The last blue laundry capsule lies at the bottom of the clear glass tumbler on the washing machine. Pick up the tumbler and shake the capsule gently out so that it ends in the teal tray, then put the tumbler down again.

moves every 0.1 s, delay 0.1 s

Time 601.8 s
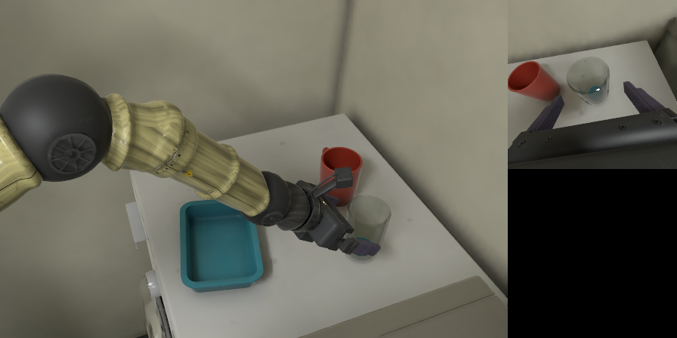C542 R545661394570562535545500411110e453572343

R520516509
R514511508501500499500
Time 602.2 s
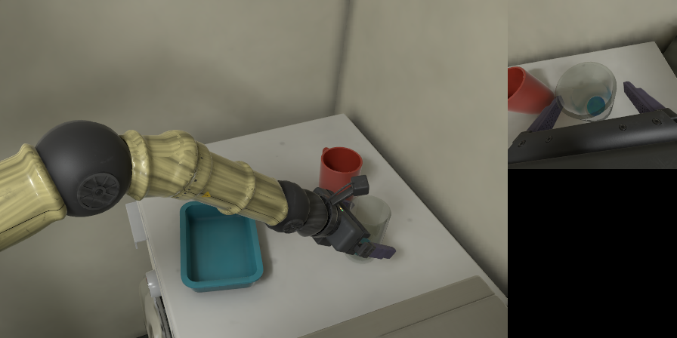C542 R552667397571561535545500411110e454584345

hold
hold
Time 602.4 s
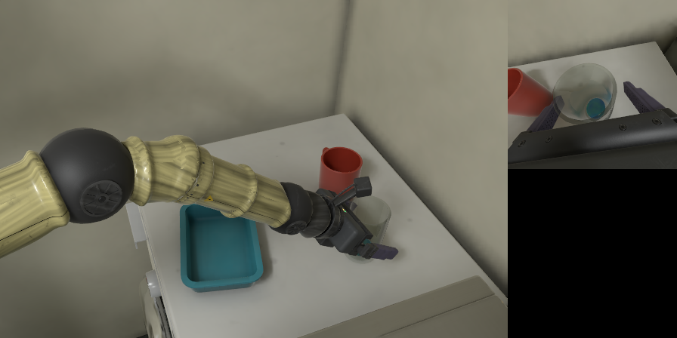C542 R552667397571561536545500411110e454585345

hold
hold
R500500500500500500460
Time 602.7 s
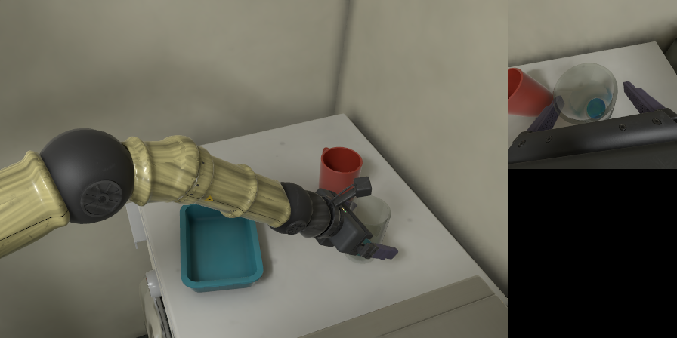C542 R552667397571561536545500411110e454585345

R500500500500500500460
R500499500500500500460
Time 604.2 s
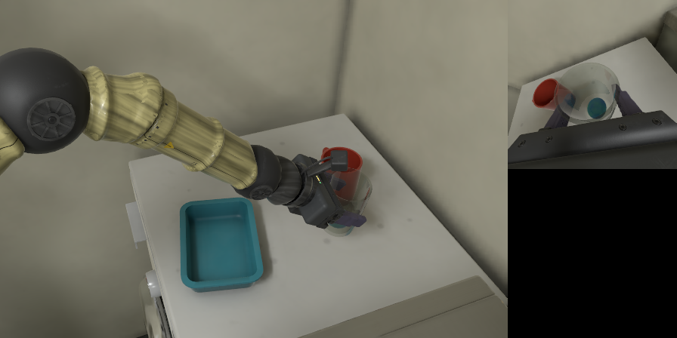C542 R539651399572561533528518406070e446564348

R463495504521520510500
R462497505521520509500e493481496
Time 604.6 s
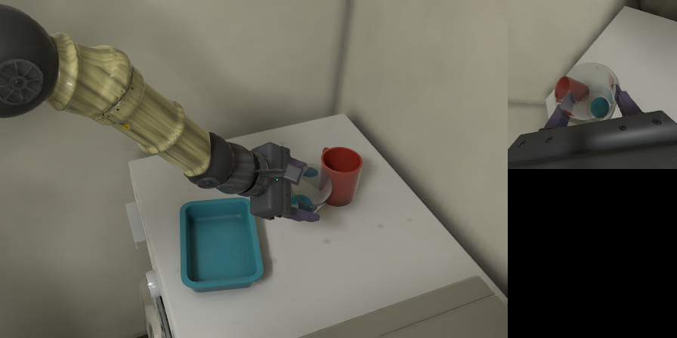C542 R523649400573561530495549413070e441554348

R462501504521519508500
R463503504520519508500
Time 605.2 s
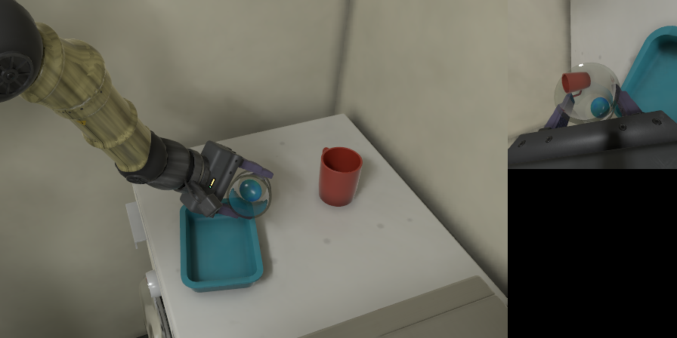C542 R498651403575561526451578460070e440549346

R483508502516514506500
R490506500511510504500
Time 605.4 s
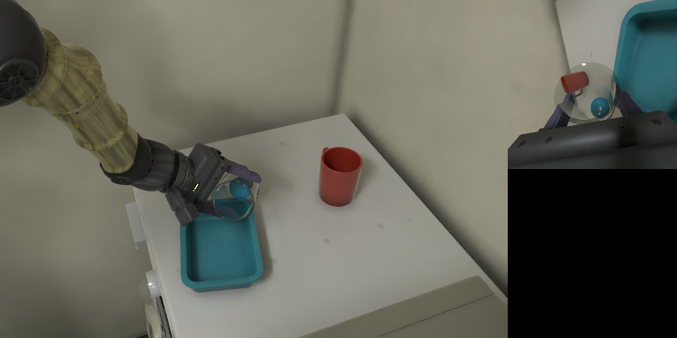C542 R494653403575561526444579476070e441551346

R495504500507506502500
R498502500504503501500
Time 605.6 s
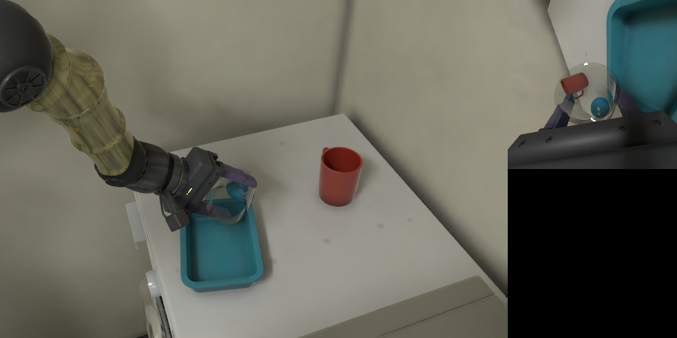C542 R493654403575561525442579483070e441552346

hold
hold
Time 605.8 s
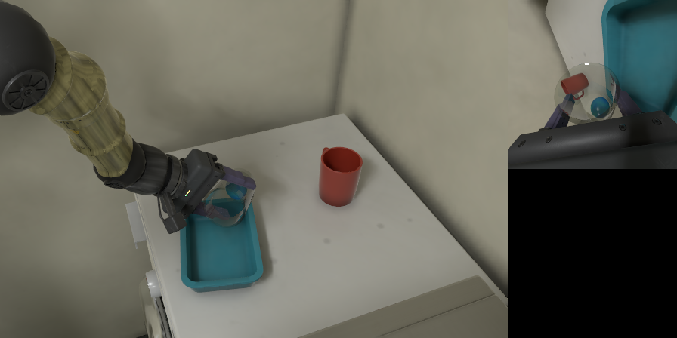C542 R493654403575561525441579485070e441552346

R499499500
hold
R500499500501500500500
R500500500503502501500
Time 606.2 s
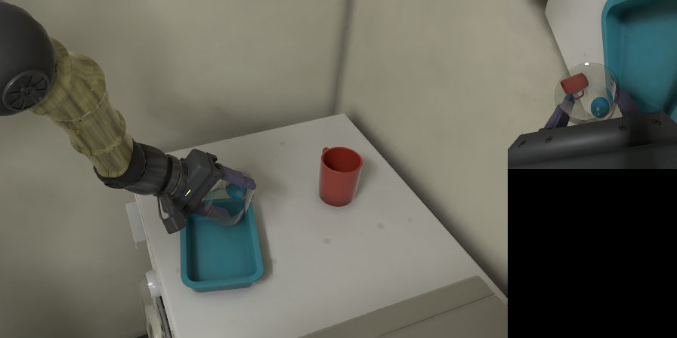C542 R493654403575561525441579485070e442552346

R500502500505504502500
R500503501509507503500
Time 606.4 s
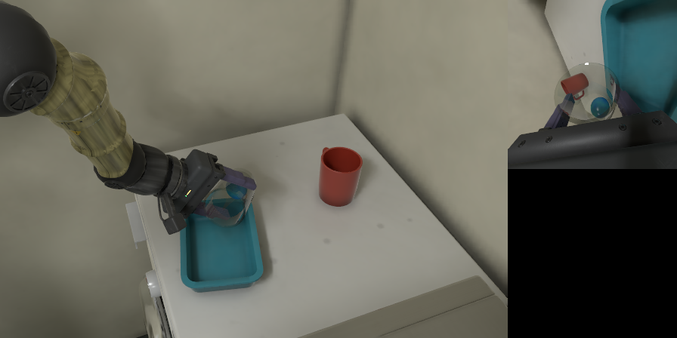C542 R493655403575561526440579488070e442553346

R500504502514510504500
R500505504518511504500
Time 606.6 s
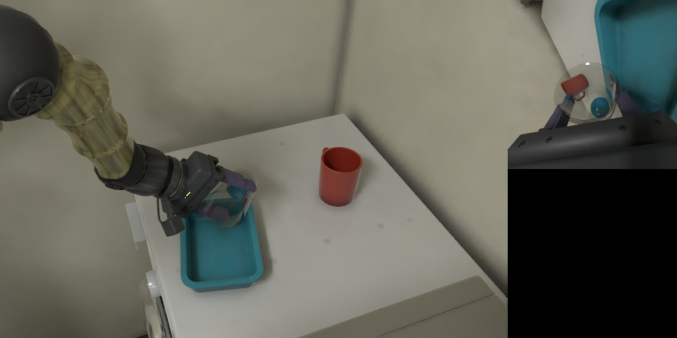C542 R493656404575561526438578498070e444554345

R500507505521511503500
R500509505523508503500
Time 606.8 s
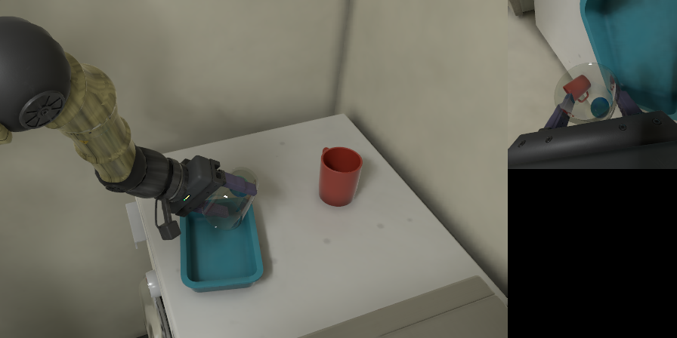C542 R493657405576559528436576514070e447558344

R499511503523505502500
R500505499521502502500
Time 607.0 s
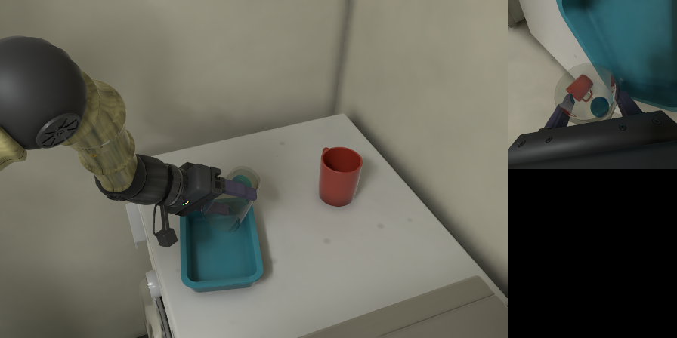C542 R493660406576555533436570531070e451563341

R499499499518500502500
R501493504514499501500
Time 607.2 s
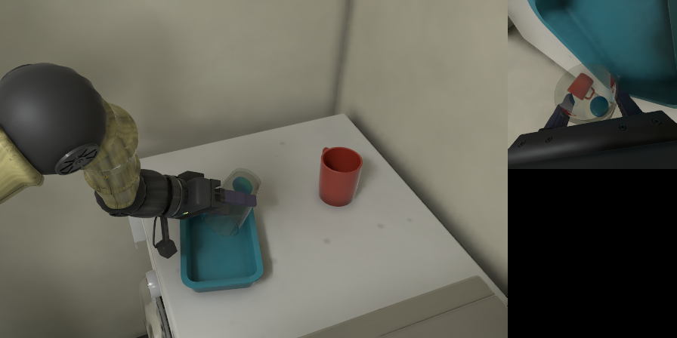C542 R493660406576551540435564542070e454565337

R502494506511499501500
R497497495510499501500
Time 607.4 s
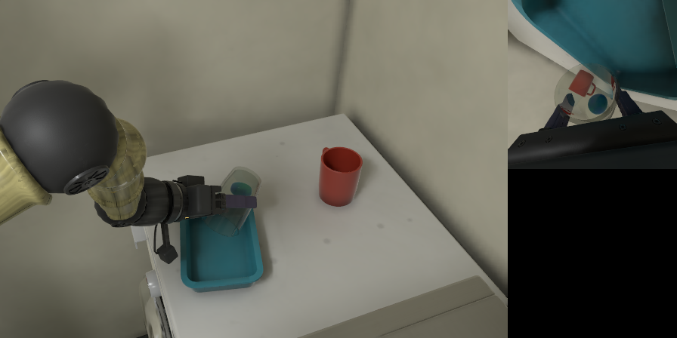C542 R493659407575547546435559547070e456567335

R492500484511498502500
R497496494511497502500
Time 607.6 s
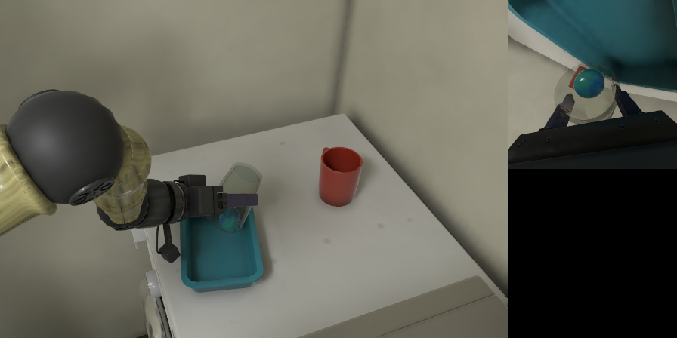C542 R492659405575544550434555551070e459568330

R503493507511497502500
R499498500510497502500
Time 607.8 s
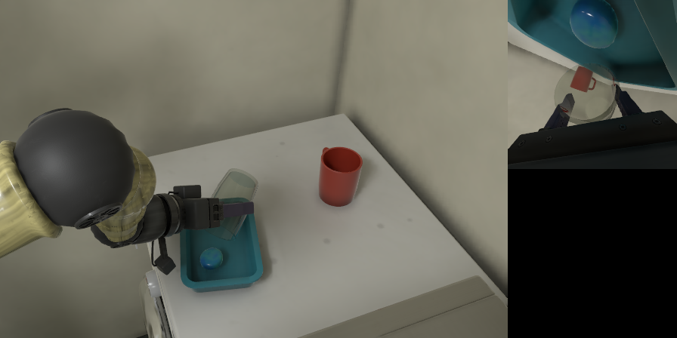C542 R492658405573541555432549554070e461570328

R493503487510497502500
R496499492
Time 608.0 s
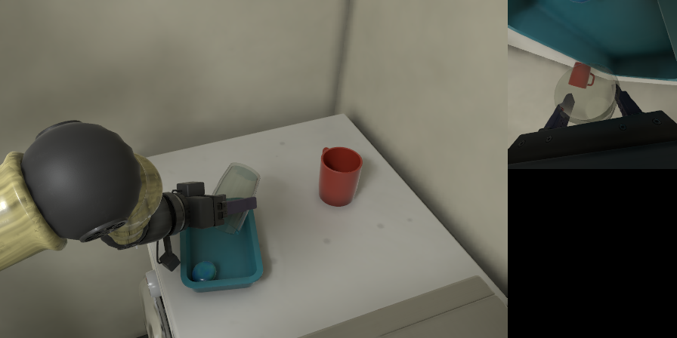C542 R491658404571538559430544556070e463572323

R502495505
R502496509500500500500
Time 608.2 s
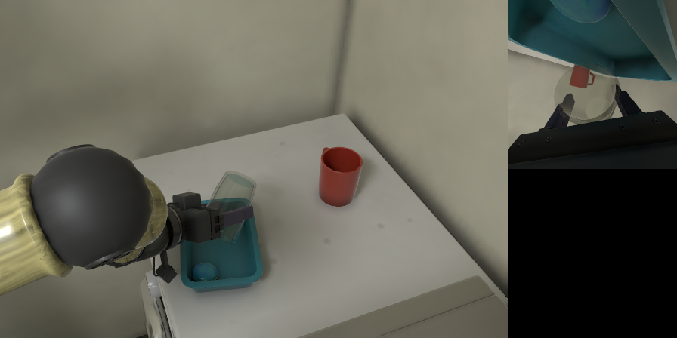C542 R491658402570536561429542557070e464573322

R501498503
hold
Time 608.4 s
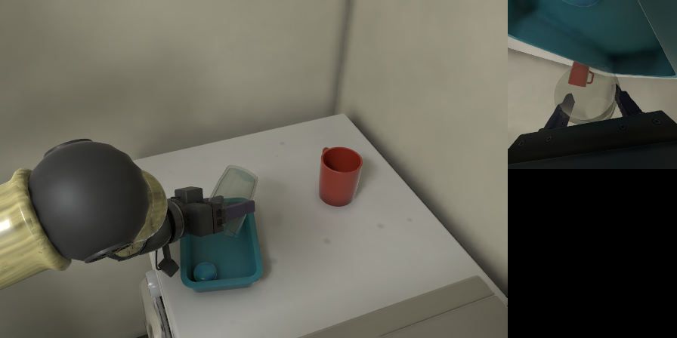C542 R491657405570536561429542557070e463572323

hold
hold
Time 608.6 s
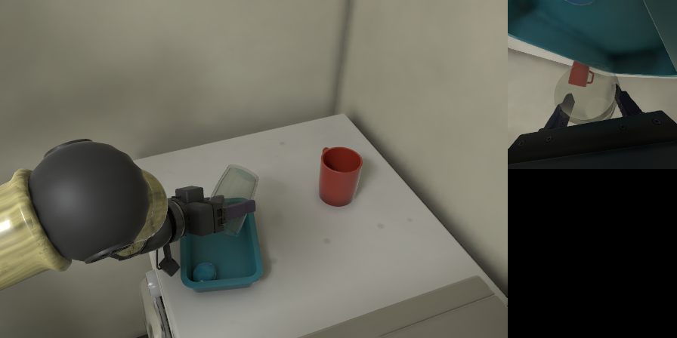C542 R491657404570536561429541557070e463572323

hold
R500499500
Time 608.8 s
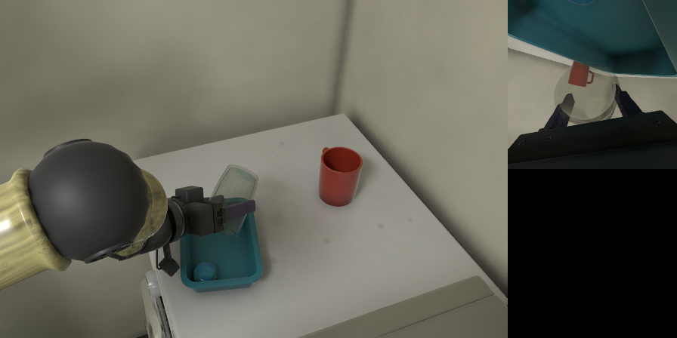C542 R491657405570536561429542557070e463572323

hold
hold
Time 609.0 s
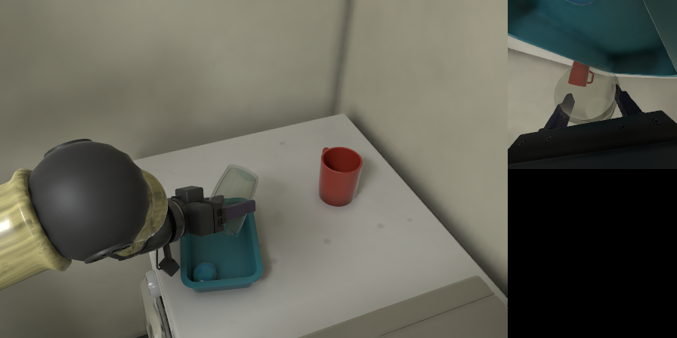C542 R491657405570536561429542557070e463572323

hold
hold
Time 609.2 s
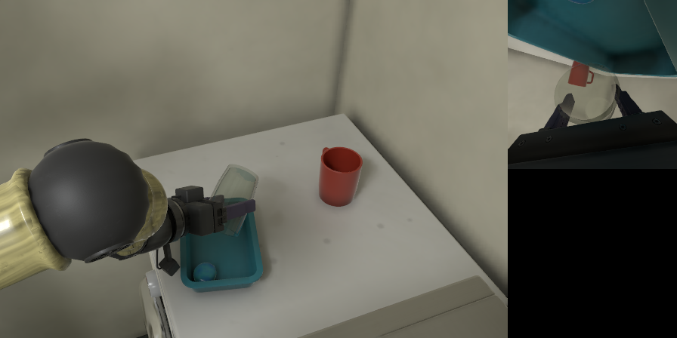C542 R491657405570536561429542557070e463572323

hold
hold
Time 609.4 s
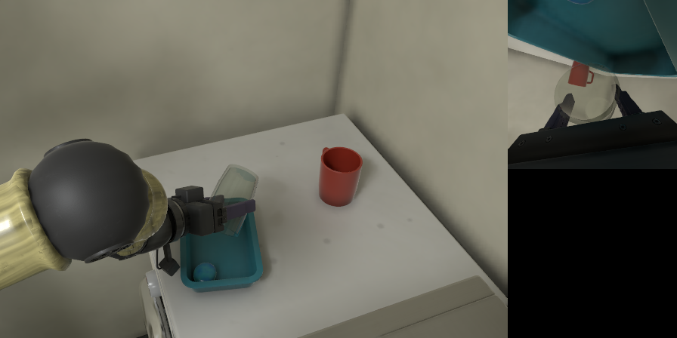C542 R491657405570536561429542557070e463572323

hold
hold
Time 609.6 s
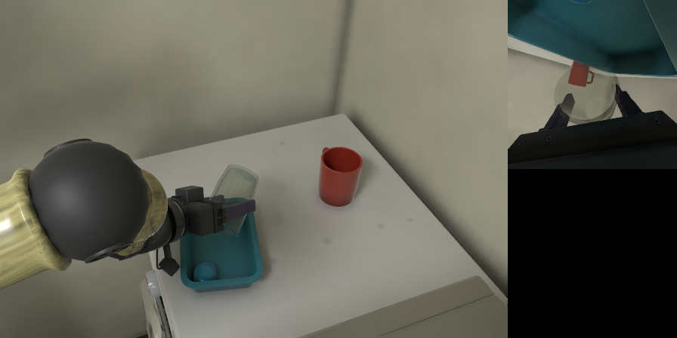C542 R491657405570536561429542557070e463572323

R500498500498499498500
R501496499495497496500
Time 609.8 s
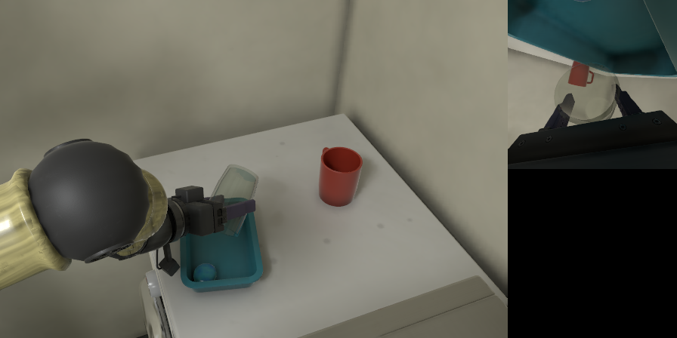C542 R491657405570536561429542556070e463572323

R504494499490495491500
R508494498484493487500
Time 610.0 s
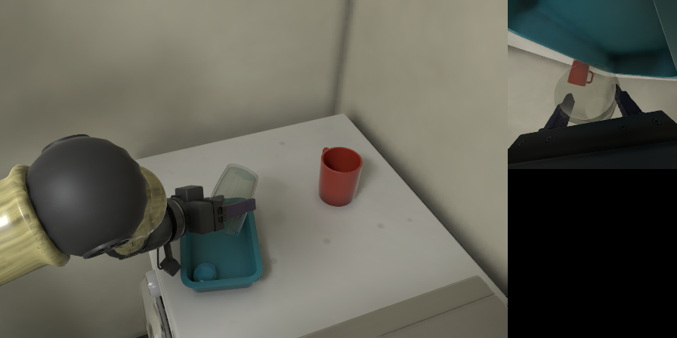C542 R492656405570537562429548552070e462569325

R514494499478491484500
R520493497474490482500
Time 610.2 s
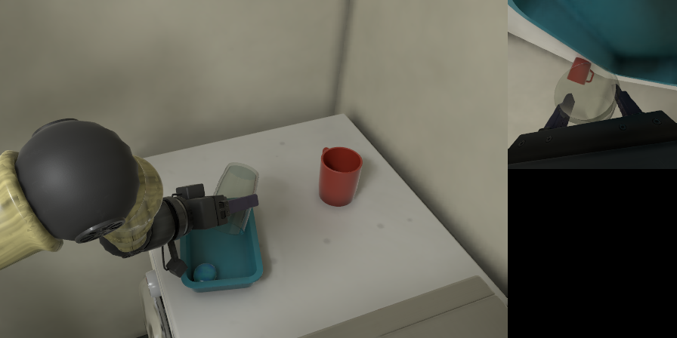C542 R494655404570538561432561540070e459565328

R524493497472488481500
R526494496471487481500
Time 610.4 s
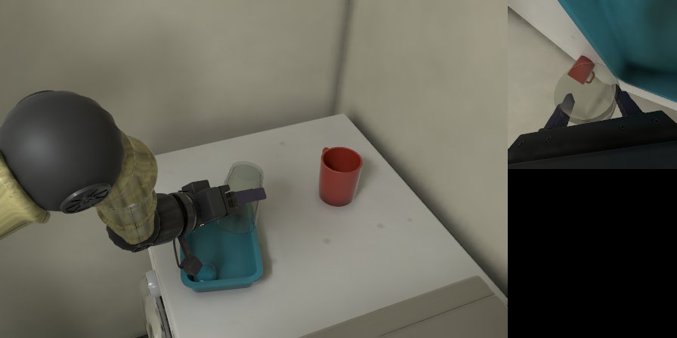C542 R499654404570540559439577520070e456560331

R529495496471487481500
R529497496471487482500
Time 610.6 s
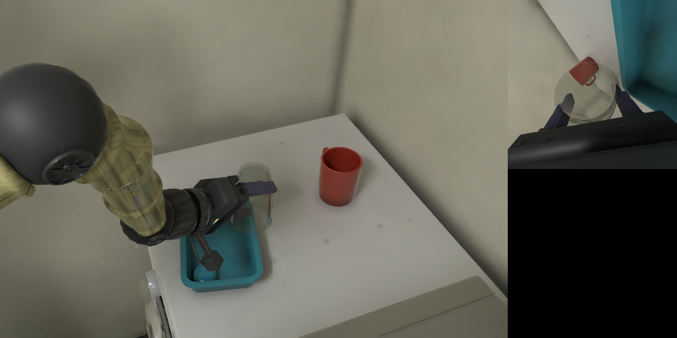C542 R505653403570543557450587496070e452557335

R530497496471486483500
R530498496470486484500
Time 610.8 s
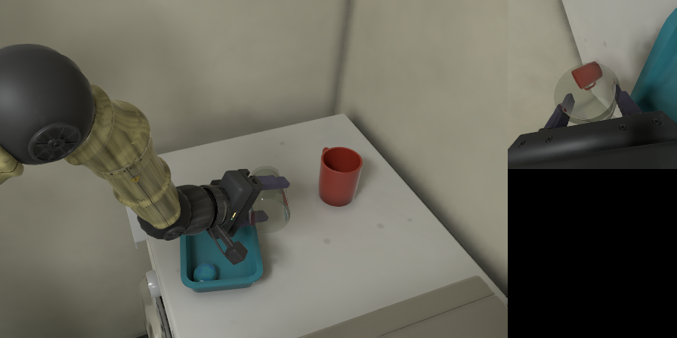C542 R511653402571546554463589473070e450556339

R531498495470485484500
R530499496470484484500
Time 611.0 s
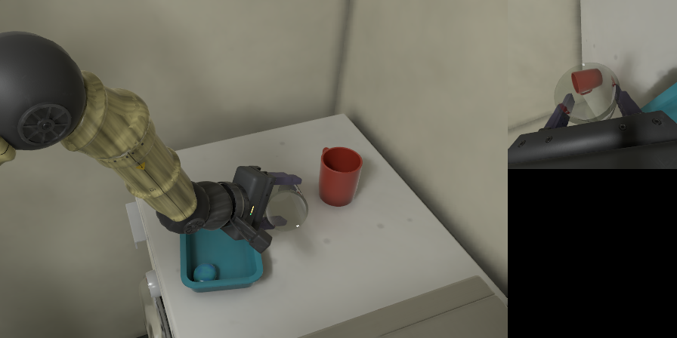C542 R518653402570550551478583449070e447556342

R531500495470484485500
R531501496471484486500
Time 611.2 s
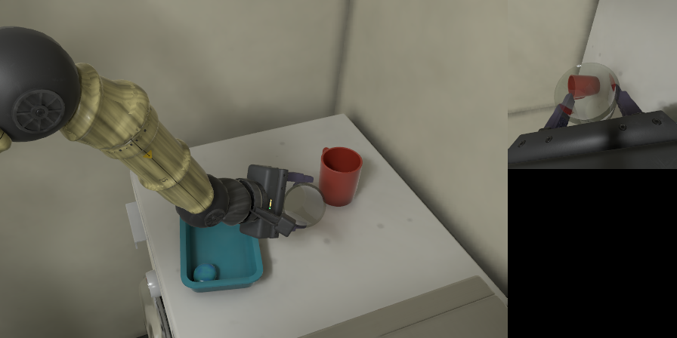C542 R524653401570553548495571430070e445558346

R531502496471483487500
R531503495471482487500
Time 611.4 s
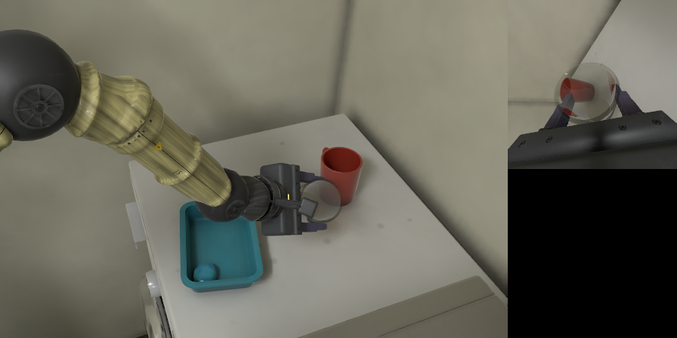C542 R530653400570555546507558419070e445560347

R532505495471482487500
R532508495472483487500
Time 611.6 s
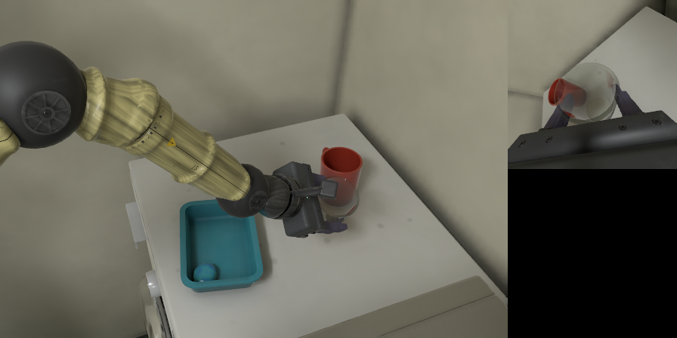C542 R538654399569559542527532409070e447566349

R531513495478487490500
R527518496486493493500
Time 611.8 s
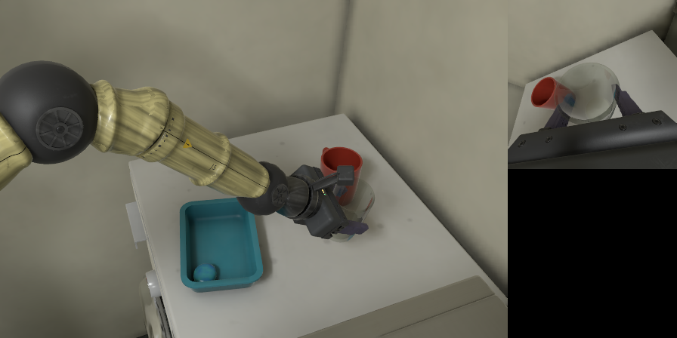C542 R545657398570561538540511409070e449573348

R518519497494497496500
R508518499
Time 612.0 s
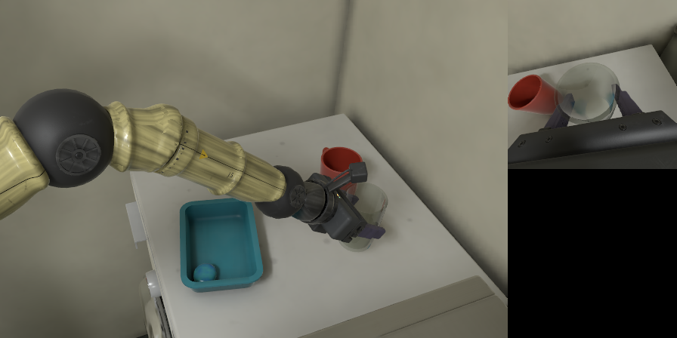C542 R551661397571561536544501410070e451581348

R502514499
R500511500500501500500
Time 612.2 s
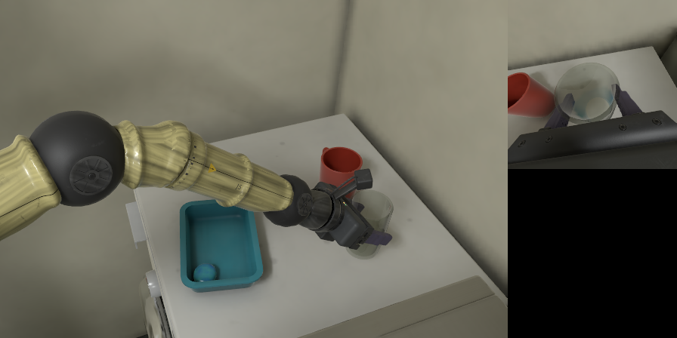C542 R552664397571561536545500411070e452583348

R500506500
hold
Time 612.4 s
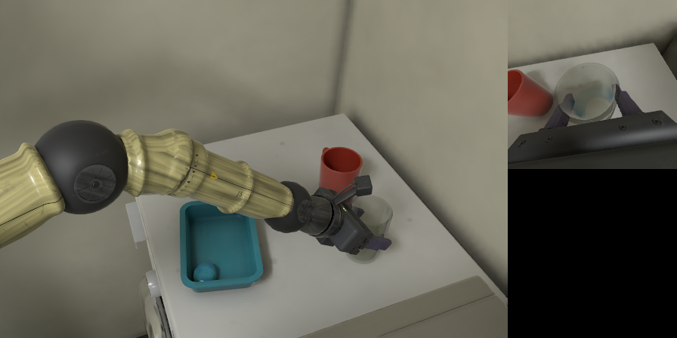C542 R552667397571561535544500410070e452585348

hold
R500500500500500500540
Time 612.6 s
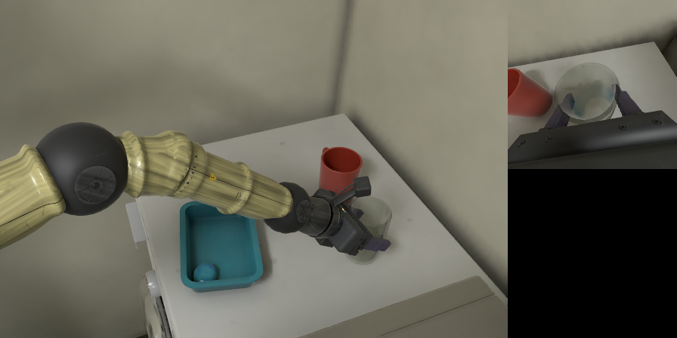C542 R552667397571561535544500410070e452586348

hold
hold
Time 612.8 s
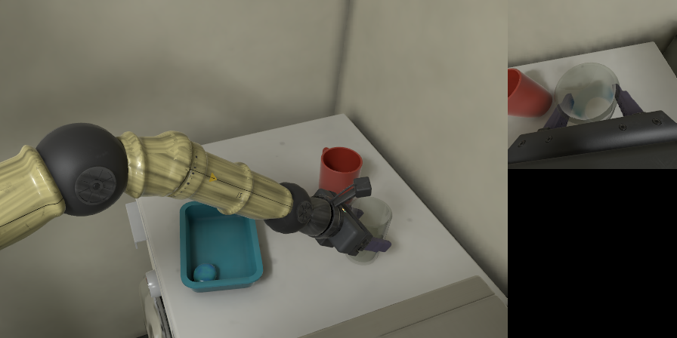C542 R552667397571561535544500410093e452586348

hold
R498498498
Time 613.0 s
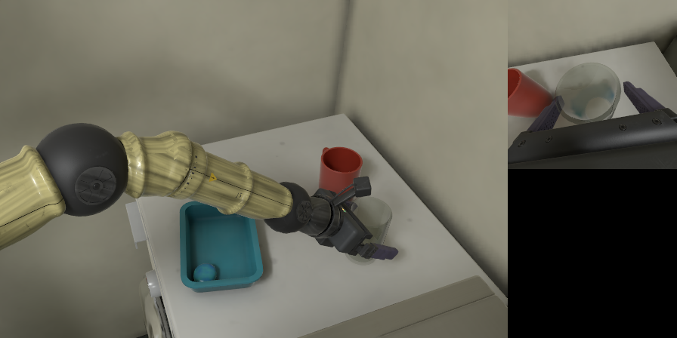C542 R552667397571561535544500410110e452586348

R495496497
R490491495
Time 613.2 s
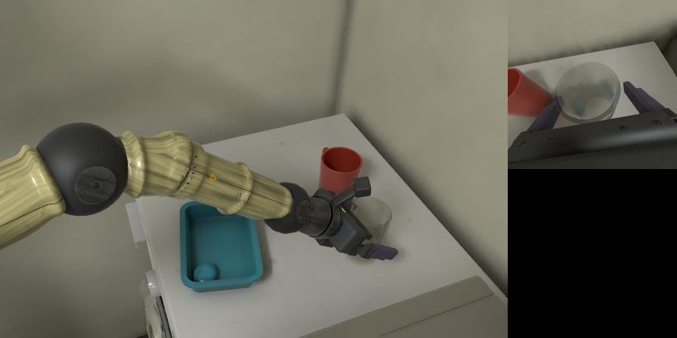C542 R551667397571561535544500410110e451584349

R485485492
R479478489500500501500
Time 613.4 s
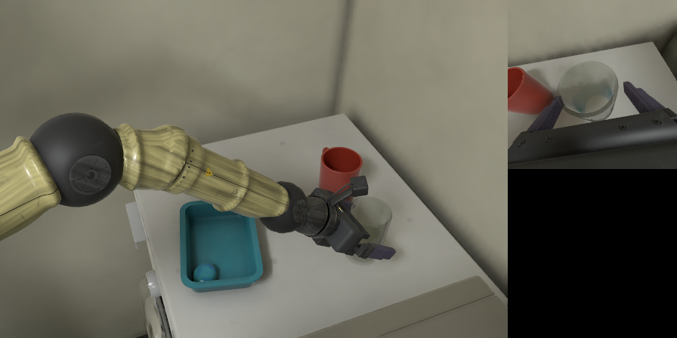C542 R549665396571561535544500410110e449578350

R473472487499500503500
R471468486498500504500
